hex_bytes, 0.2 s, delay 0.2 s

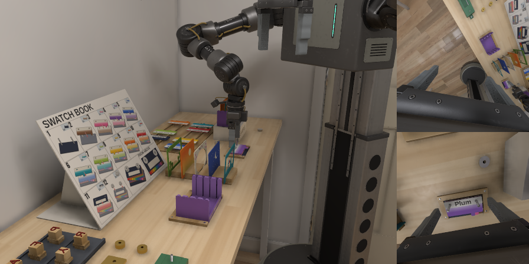R 138 444 1315, 0 100 0, 26 0 97, 110. L 166 54 746, 0 100 0, -44 0 90, 110. Base. Camera 494, 0 30 95, 100 0 0

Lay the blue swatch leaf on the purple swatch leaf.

9617FB76F80580662C00D800800800800800800000800800800
